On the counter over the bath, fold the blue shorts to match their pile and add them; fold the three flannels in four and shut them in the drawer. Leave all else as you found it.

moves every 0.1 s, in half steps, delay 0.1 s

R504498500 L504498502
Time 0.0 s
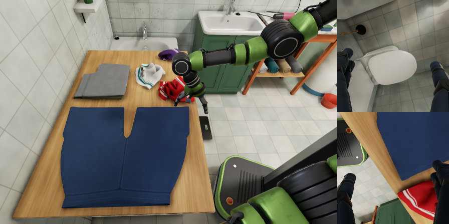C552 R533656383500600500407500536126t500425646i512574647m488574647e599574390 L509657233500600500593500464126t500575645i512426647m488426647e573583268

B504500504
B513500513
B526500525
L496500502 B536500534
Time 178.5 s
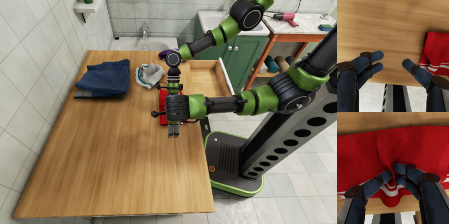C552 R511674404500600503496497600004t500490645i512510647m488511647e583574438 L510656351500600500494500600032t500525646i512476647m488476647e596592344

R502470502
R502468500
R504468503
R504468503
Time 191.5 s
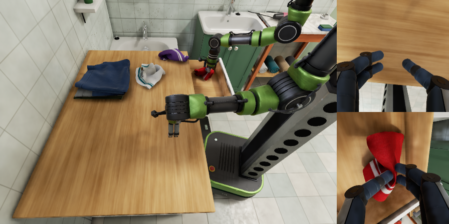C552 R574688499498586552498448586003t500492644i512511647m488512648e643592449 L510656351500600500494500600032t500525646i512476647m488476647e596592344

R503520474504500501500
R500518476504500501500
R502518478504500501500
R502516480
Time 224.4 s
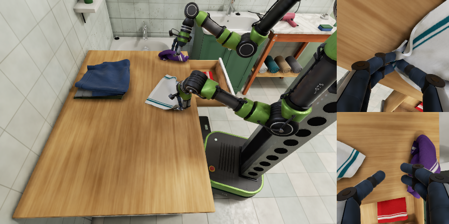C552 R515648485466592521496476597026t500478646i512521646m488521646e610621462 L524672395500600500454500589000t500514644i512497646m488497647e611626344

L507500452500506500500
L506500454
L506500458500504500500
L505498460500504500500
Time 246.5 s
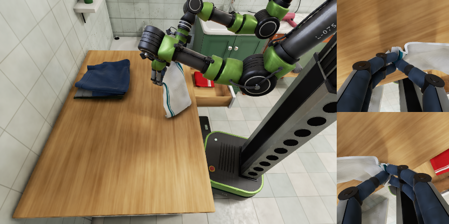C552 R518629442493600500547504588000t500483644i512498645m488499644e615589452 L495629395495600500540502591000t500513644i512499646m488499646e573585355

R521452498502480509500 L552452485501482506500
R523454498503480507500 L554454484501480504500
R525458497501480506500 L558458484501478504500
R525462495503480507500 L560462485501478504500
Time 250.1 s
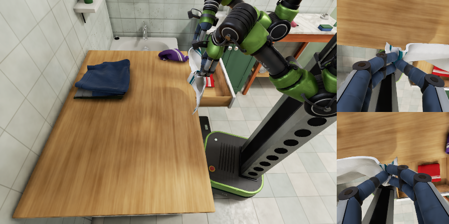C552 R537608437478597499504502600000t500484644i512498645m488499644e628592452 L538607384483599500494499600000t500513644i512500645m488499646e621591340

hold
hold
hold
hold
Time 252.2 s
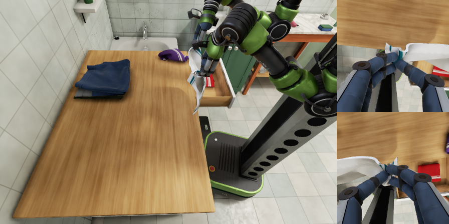C552 R537608437478597499504502600000t500484644i512498645m488499644e628592452 L538607384483599500494499600000t500513644i512500645m488499646e621591340

R531504498 L531506500
R533506498500498500500 L531508500
R533508498 L531508500
R531510500 L531512500500500498500
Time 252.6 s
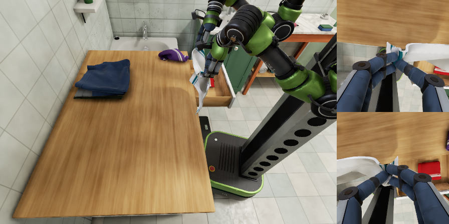C552 R541609436478597499504502600000t500484644i512498645m488499644e632592451 L543609384483599499494500600000t500513644i512500645m488499646e625590338

R529512499500498498500 L531512498
R529514499 L529514497
R527514499 L527514497500500498500
R525516497 L525516499
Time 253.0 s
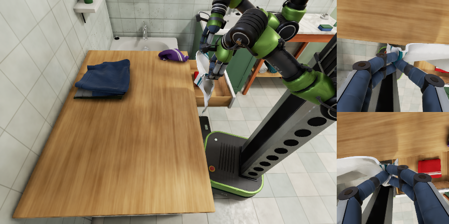C552 R546611436478598499503501600000t500484644i512498645m488499644e637592451 L547611384484599499494500600000t500513644i512500645m488499646e630588335

R521516496500500498500 L521516498500500498500
R517520497 L517520497500500498500
R515524497500500498500 L513524496
R511528496500500498500 L511528496501498496500
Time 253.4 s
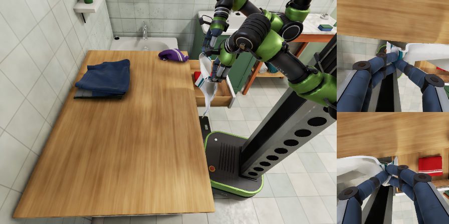C552 R550614436479598499503501600000t500484644i512498645m488499644e642592451 L551614384486599499494500600000t500513644i512500645m488499646e634587333

R511530494501500496500 L511532494
R509532496 L509532494501500496500
R507534495501500496500 L507534495501500496500
R505532497501500496500 L503532496
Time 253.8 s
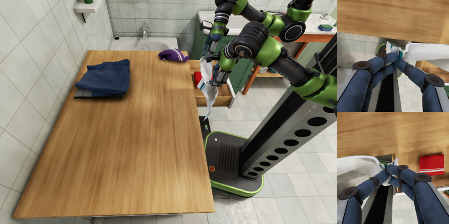C552 R551619435481598500503501600000t500484644i512498645m488499644e644592451 L553619383488599500494500600000t500513644i512500645m488499646e637586332

R500530498 L500530498501500496500
R492526499499498496500 L492526499
R482524499499498496500 L482522499498500498500
R470520498501498496500 L472522499498500498500
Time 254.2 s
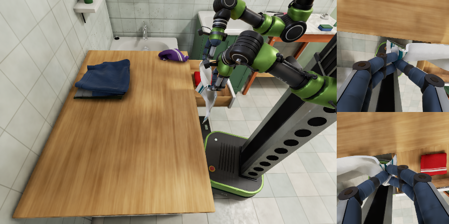C552 R551624435483599500503501600000t500484644i512498645m488499644e645592451 L552625382490599500494499600000t500513644i512500645m488499646e637586333

R462520499501498496500 L462520499
R456518498501498496500 L456520498501500496500
R451520499 L452518497
R449518499501498496500 L452518497
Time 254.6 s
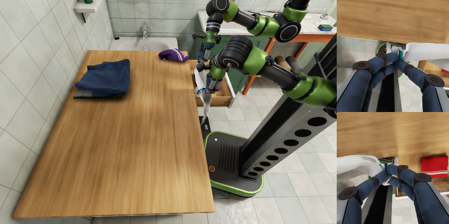C552 R545628434486599500502501600000t500484644i512498645m488499644e638592451 L546628382491600499494500600000t500513644i512500645m488499646e632588336

R452518497 L452518497
R454518497500500498500 L454518497500500500500
R458520498500500498500 L456520498
R456520498500500498500 L456520498500500498500
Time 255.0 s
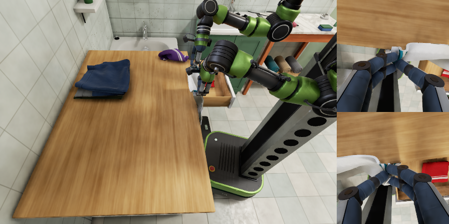C552 R537632434488599500501500600000t500484644i512498645m488499644e629592451 L538632382492600500494500600000t500513644i512500645m488499646e625590340

R456520498500500498500 L455520500
R454520497500500498500 L453518499
R453518499500500498500 L454518497
R454518497 L454518497500500500500
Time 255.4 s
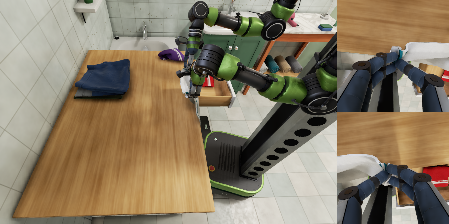C552 R529636434490599500501500600000t500484644i512498645m488499644e620590451 L530635382494600500494500600000t500513644i512500645m488499646e617591342

R456518498498500498500 L454518497
R456518498 L456518498
R455516500 L456516498
R457514500500500500500 L458516498500500500500
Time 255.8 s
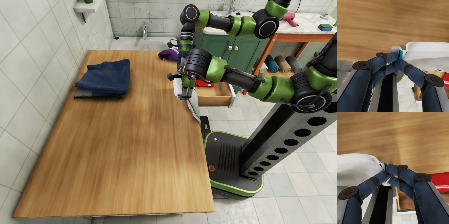C552 R520639434491600500501500600000t500484644i512498645m488499644e612588451 L521639382494600500494500600000t500513644i512500645m488499646e610592345

R460514499 L458514498
R460514499 L460514499
R462514497 L462514499
R464514499500500502500 L464514499
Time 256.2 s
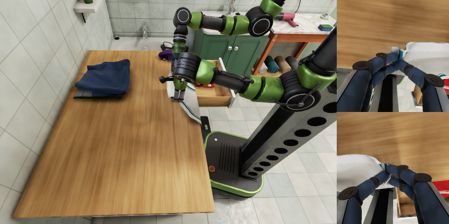C552 R513642434492600500501500600000t500484644i512498645m488499644e604586451 L514642381494600500494500600000t500513644i512500645m488499646e602592346

R464512499501500504500 L464512499
R465512500501500506500 L465510500500500502500
R468512498501500506500 L467510500
R470510498499500506500 L470510498499500504500
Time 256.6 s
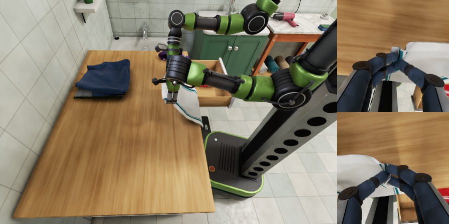C552 R506644434490600500501500600000t500484644i512498645m488499644e598583451 L507644381494600500494500600000t500513644i512500645m488499646e596591347

R472508499499500506500 L470510498
R471508501499500508500 L472510499499500504500
R473508501500500508500 L472508499
R476508500500500508500 L474508499499498504500
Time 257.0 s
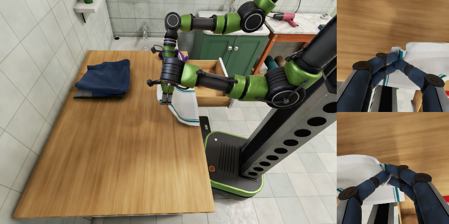C552 R500646433487599500501501600000t500484644i512498645m488499644e594581451 L501646381493600499494500600000t500513644i512500645m488499646e592591348

R476508500 L476506500
R478506498499500506500 L478506500501500504500
R480506498499500506500 L478506500
R482506499499500506500 L482506499
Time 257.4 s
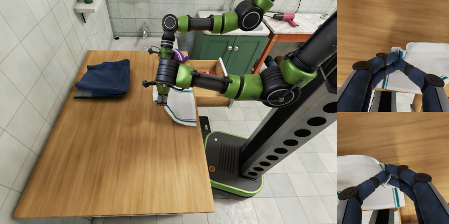C552 R495648433483599500501500600000t500484644i512498645m488499644e591580451 L496648381491600499494500600000t500513644i512500645m488499646e588590349

R482504501501500506500 L482504499499500504500
hold
hold
hold
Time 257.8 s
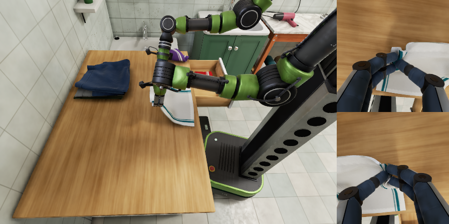C552 R492649433480598500501500600000t500484644i512498645m488499644e589578451 L493649381489599500494500600000t500513644i512500645m488499646e586590349

hold
hold
hold
L502498502
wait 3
R500490500498500502500 L500490500
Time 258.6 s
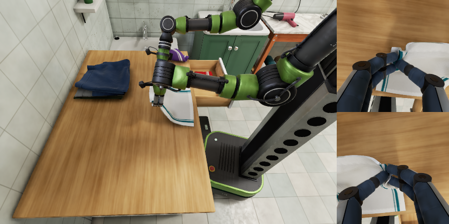C552 R492649433480598500501500600000t500484644i512498645m488499644e589578451 L493649381489599499494500600000t500513644i512500645m488499646e586590349

R494482501 L494480499
R490472500 L490472500500500498500
R488470500 L488470500
R488466500 L486468499
